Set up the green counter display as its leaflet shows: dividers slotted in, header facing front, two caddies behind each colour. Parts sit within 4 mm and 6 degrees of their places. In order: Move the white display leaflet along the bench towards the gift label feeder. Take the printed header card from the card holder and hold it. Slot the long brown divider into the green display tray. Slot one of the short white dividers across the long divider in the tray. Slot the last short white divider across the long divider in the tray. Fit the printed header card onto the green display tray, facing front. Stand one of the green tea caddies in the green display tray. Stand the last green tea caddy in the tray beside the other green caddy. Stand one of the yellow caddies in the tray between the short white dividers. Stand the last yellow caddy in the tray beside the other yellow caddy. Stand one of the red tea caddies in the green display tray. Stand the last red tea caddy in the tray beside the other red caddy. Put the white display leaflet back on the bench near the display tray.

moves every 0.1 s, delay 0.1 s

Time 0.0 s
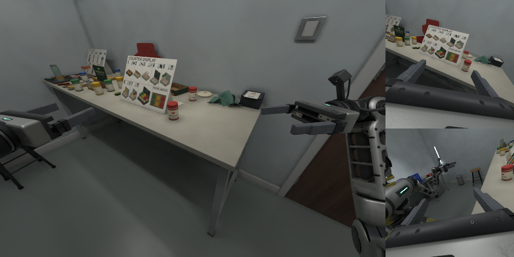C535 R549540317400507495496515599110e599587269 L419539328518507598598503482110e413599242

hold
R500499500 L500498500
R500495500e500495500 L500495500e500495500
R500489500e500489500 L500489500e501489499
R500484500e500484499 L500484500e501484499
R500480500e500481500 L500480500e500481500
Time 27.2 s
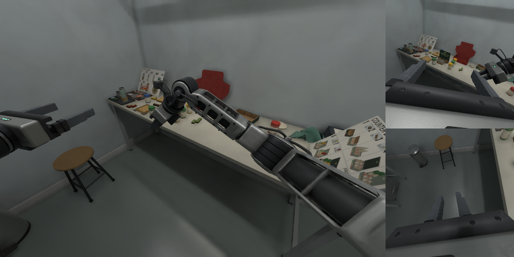C535 R461571355440576526540500592030e551560307 L418539328518507598598503482110e413599242

R500500500 L500500500 B564505578
B564505578
B563505577
B561504574
B558504570
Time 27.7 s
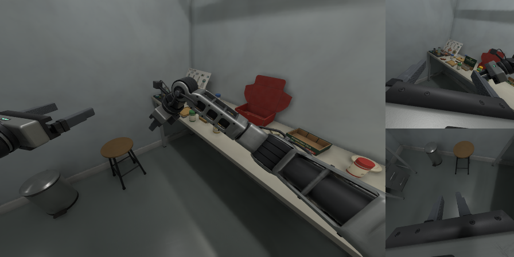C535 R461571355440576526540500592030e554560302 L418539328518507598598503482110e414599241

B554503565
B548503558
B542502550
R501499499 B535501542
B527501533
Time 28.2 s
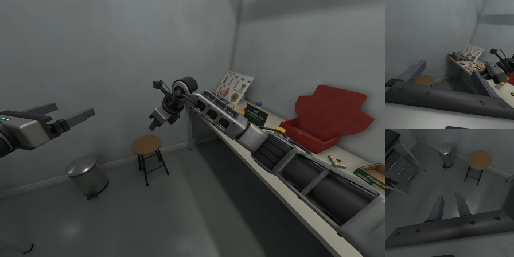C535 R461571355440576526540500592030e551560307 L418539328518507598598503482110e413599241

B518501523
L501500499 B510500512
R502499499 L502499500 B505500502
L502499500 B506500492
B513499482
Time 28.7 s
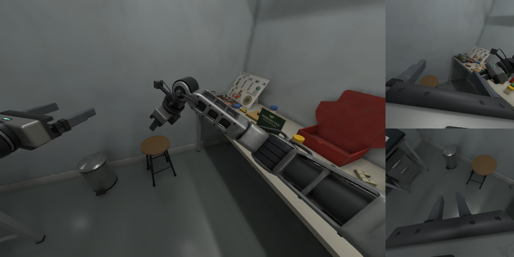C534 R462571355440576526540500592030e551560308 L419539329518507598598503482110e413599242

B522499472
L501501503 B530499463
R501501502 B536499455
B542498448
L501500501 B548497441
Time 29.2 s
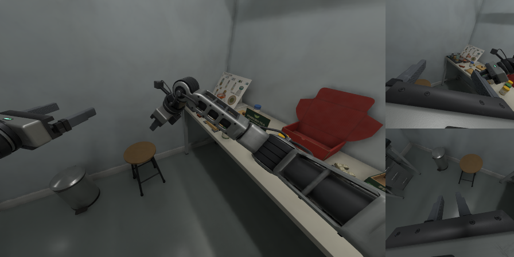C534 R462571355440576527540500591030e552560308 L419539329518507598598503482110e413599242

B553497434
R501501501 B556497429
B558496425
B560495423
B562495422
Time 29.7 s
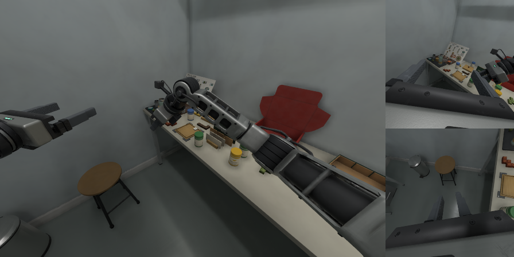C535 R462571355440576526540500592030e552560307 L419539329518507598598503482110e413599242

B562496421
B561496422
B560496424
B557496428
B553496433
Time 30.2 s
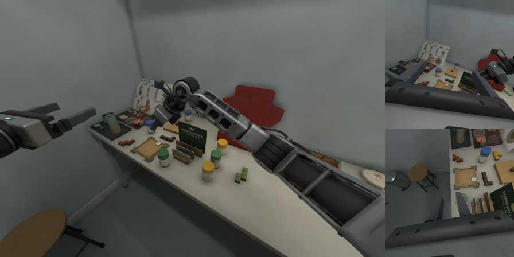C535 R462571355440576526540500592030e550560305 L419539329518507598598503482110e413599236

B549497438
B544498445
B537498452
B531499461
R500499498 B524499470
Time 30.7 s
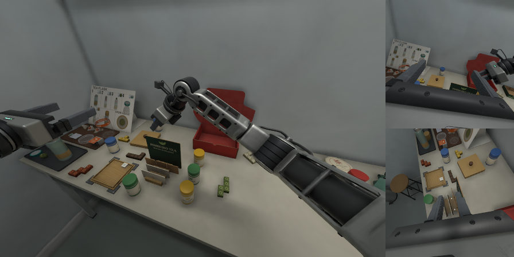C535 R462571355440576526540500592030e550560306 L419539329518507598598503482110e413599239

L499500498 B516500479
R499500499 B509500488
R498499498 L499499497
hold
hold
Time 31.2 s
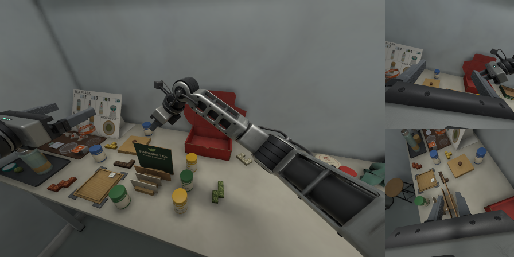C535 R462571355440576526540500592030e551560307 L419539328518507598598503482110e413599242

hold
L500500501
hold
hold
R498507499500498500500
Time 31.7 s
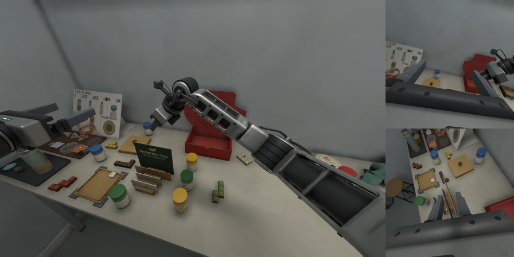C535 R462571355440576526540500592030e551560307 L418539328518507598598503482110e413599242

R496515499500496500500
R493524498500493500500
R491529497500491500500
R492526497500492500500
R495518499500494500500
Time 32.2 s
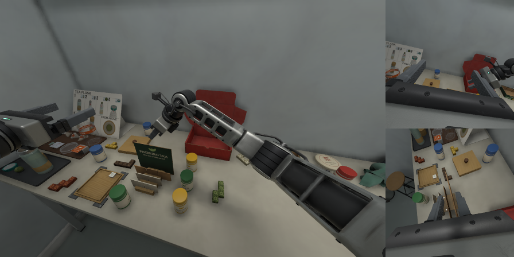C535 R458582354438576519530500596030e550564306 L418539328518507598598503482110e413599242

R498509499
hold
hold
hold
R498506501
R496514501
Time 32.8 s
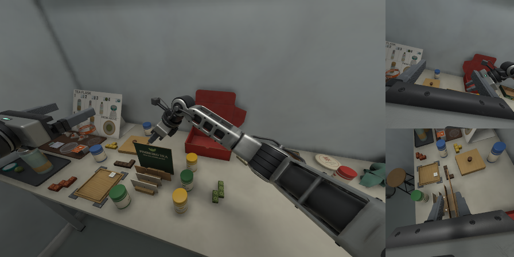C535 R457586353437576517526500597030e549565305 L418539328518507598598503482110e413599242

R493522501500499500500
R491527502
R490527502
R491522502
R494515501
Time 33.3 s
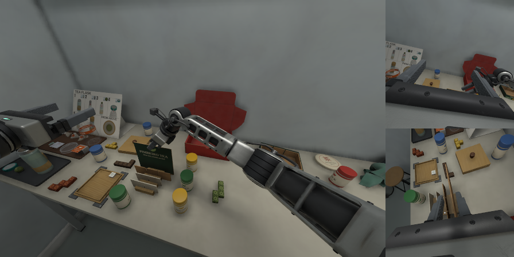C535 R453597354437576516525500597030e545569303 L418539328518507598598503482110e413599242

R496508501
R498503501
hold
R500500500
R500500500501500501470
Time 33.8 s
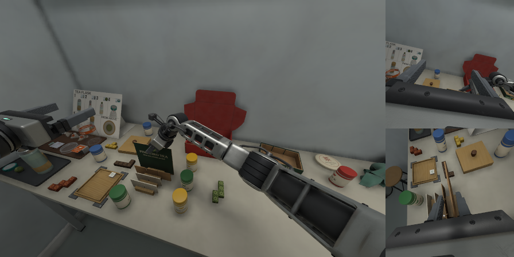C535 R451602355437576516525500597030e543569302 L418539328518507598598503482110e413599242

hold
R500500500500500500500
hold
hold
hold
R500497500 L500500500500500500460
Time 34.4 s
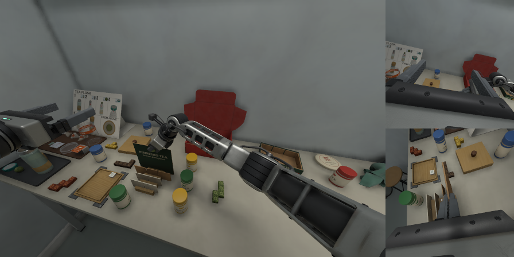C535 R451602355436575517525500597002e543570302 L418539328518507598598503482110e413599242

R500494500 L500500500500500500460
R500489500 L500500500500500500460
R500483500 L500500500500500500460
R501474500 L500500500500500500464
R502466499
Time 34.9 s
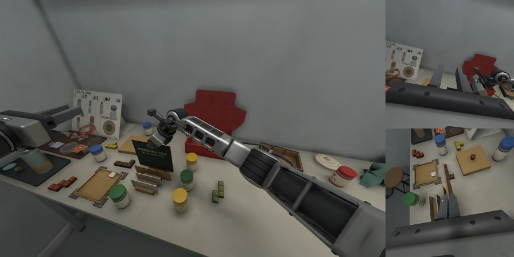C535 R451594355436575517525500597002e544566304 L418539328518507598598503482022e413599242

R506460497500501500500e504488506
R511457495500503500500
R519457490500504500500
R527459486500504500500
R534465482499504500500
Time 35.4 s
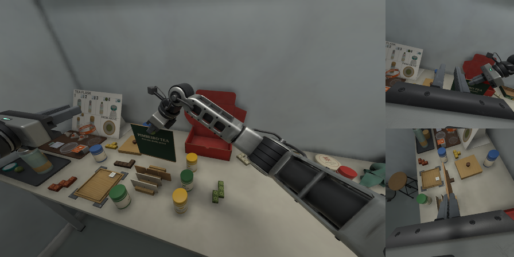C535 R458573351437575520530499595002e548561307 L418539329518507598598503482022e413599242

R538469480499503500500
R540473479500503500500
R542477478500503500500
R544480477499503500500
R544482476499503500500e533501492
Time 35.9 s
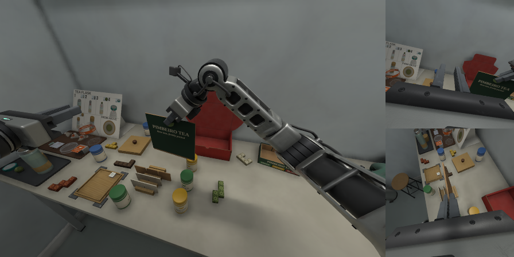C535 R480557340438575525536499593002e567559307 L418539328518507598598503482022e413599242

R545484476499502499500
R545487475499502499500
R546489475499503500500
R547490475500503500500
R547492475499503500500
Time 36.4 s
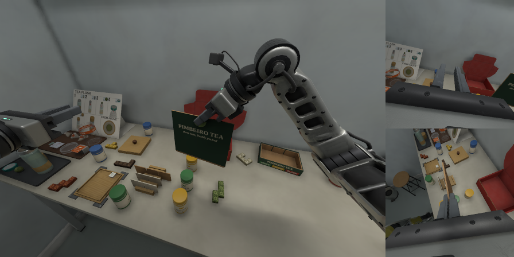C535 R505549327440575528542499591002e586558301 L418539328518507598598503482022e413599242

R547494475499503500500
R547498475499503500500e539501467
R546502476499504500500
R542509478500504500500
R537514481500504499500
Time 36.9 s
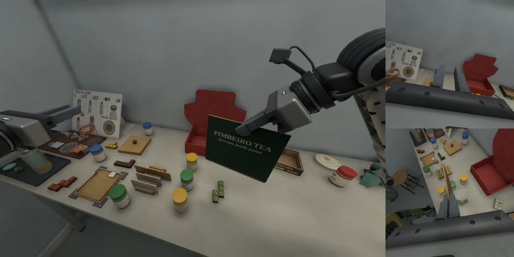C535 R533548313442575533549499587002e613558278 L418539328518507598598503482022e413599242

R526515487499504499500
R515513492499503500500
R507508497500502500500
hold
hold
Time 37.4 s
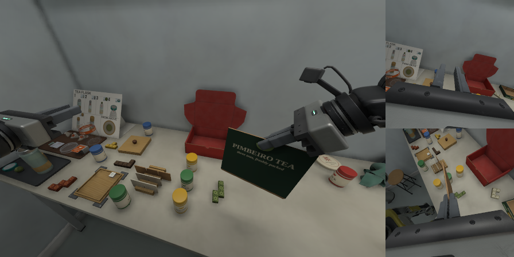C535 R541554309444575536553499585002e620560265 L418539328518507598598503482022e413599242

hold
hold
L503503503499502501500
L508507509497504502500
L514512515496507504500e501497509
L521518519494511506500e503496513
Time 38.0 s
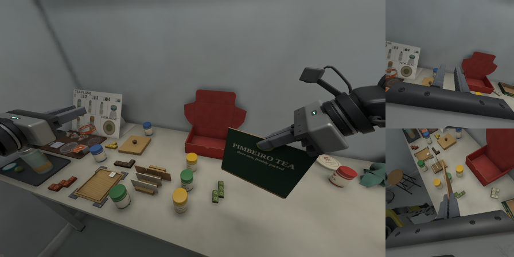C535 R541554309445575536553499585002e620560265 L421541331522510597597504477022e412599243

R500501500 L528523523492514508500e501494516
L534527525491517510500e500492518
R500500500 L539532525491520511500e500490520
L544537523490523513500e500489522
L547541519490525515500
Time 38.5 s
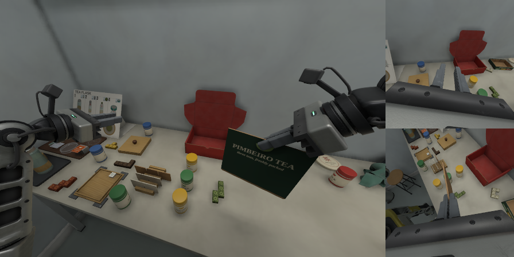C535 R541554309445575536553499585002e620560265 L442558346550534579580516442022e413594254

L547544514491527516500
L543546509491528516500
L538547504491528516500e500481524
L531548499491528516500e499479523
L521547496491526515500e499479522
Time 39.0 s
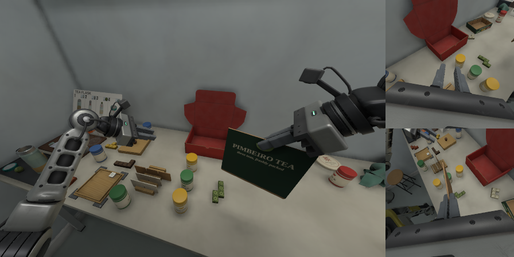C535 R541554309445575536553499585002e620560265 L464584350567564538533520408022e413584268

L512544493492524514500e500479520
L503539492493522513500e500479518
L495534492493520511500e500480516
L489529493493517509500e500481514
L486523494494514508500e500482511
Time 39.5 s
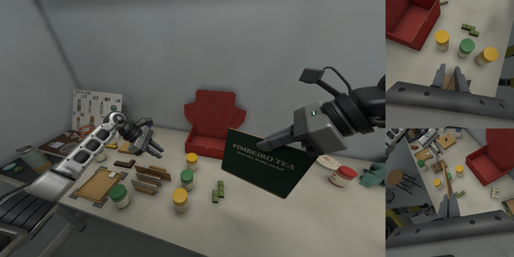C535 R541554309444575536553499585002e620560265 L465605346559581501490508401022e413573277

L484517495496511507500e500485509
L485513496496508505500e500488506
L487509497497506504500e500491505
L491505499498504503500e501493504
L495502499
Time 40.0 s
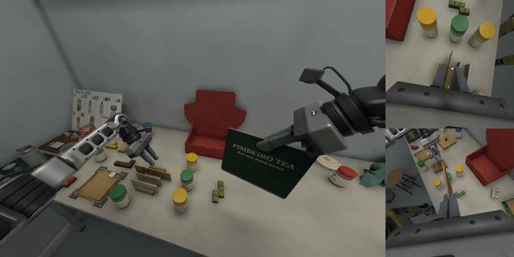C535 R541554309444575536553499585002e620560265 L457612344550586487475500403022e413567281

L499501500
L500501500
hold
hold
L498507500
L497516501
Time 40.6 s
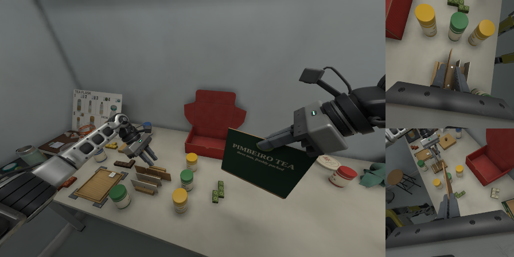C535 R541554309444575536553499585002e620560265 L457612344550586487475500403022e413567281

L497526501
L497532501
L499532500
L503527499
L504518499
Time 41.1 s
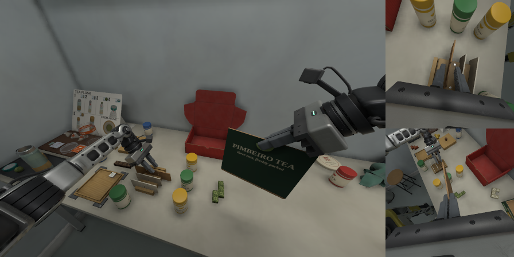C535 R541554309445575536553499585002e620560265 L456626345550586487475500403022e417570281

L503510499
L501504500
hold
hold
L500500500500500500478
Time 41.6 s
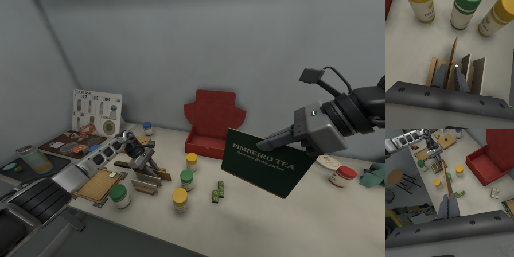C535 R541554309444575536553499585002e620560265 L457631344550586487475500403022e419572281

L500500500
hold
hold
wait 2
L500498500
L500495500
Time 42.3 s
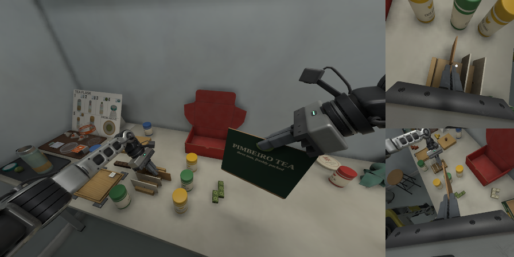C535 R541554309444575536553499585002e620560265 L457631344550586487475500403002e419572281

L500490500
L500484500
L500477500
L498471500500499500500
L493465498500496500500
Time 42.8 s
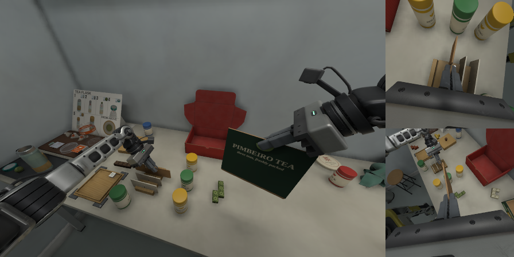C535 R541554309444575536553499585002e620560265 L457624344550586487475500403002e416570281

L487462496500494500500
L477464492500492500500
L469468489499490499500
L465473488499490499500
L466477489500491500500
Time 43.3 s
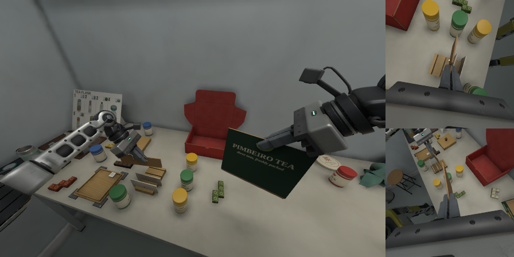C535 R541554309444575535553500585002e620560265 L445603340551586495490500401002e399565272

L474483491500493500500e483498485
L484489494499496500500
L493495498
L498498500500500500500
hold
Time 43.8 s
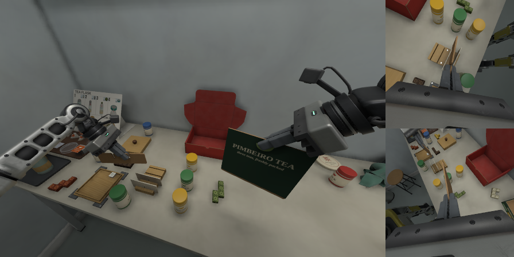C535 R541554309444575536553500585002e620560265 L435596337551586499499500400002e394564268

hold
B499500499
B494500493
B485500481
B475501468
L502499499 B465501455
